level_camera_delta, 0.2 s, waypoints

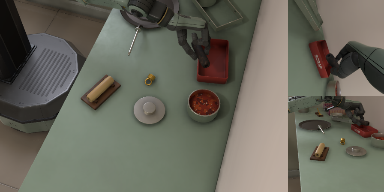R 192 1033 812, 36 78 -51, 93 -26 27, 12, tips 20 33 148, 22 75 150, 8 54 76, -13 52 67. Camera 1122, 0 85 53, 100 0 0

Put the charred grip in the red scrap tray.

R531504504501492509488t501517495i502484495m500500500r500500500
